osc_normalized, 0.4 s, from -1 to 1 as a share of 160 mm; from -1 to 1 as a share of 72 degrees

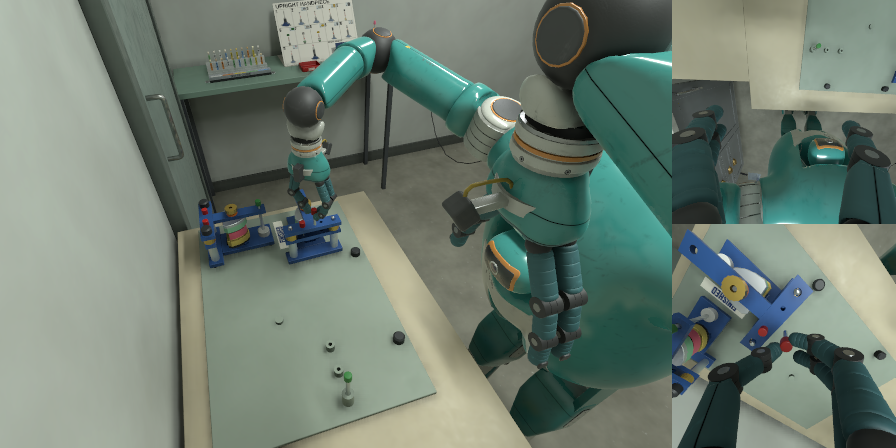R 431 -308 175, 0 0 -100, -72 69 0, 8, tips 0 -10 145, 12 13 145, -12 18 146. L 343 146 406, 0 0 -100, 0 -100 0, 126, tips 0 75 145, 12 -74 147, -12 -74 147. Base. Camera 565 336 707, -21 -72 -66, -95 30 -2

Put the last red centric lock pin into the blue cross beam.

[-0.112, -0.123, -0.086, 0.000, 0.000, 0.000, 1.00, 0.000, 0.000, 0.000, 0.000, 0.000, 0.000, 0.000, 0.000, 0.000, 0.000, 0.000, 0.000, 0.000, 0.000, 0.000, -1.00, 0.000, 0.000, 0.000, 0.000, 0.000, 0.000, 0.000, 0.000, 0.000, 0.000, 0.000, 0.000]
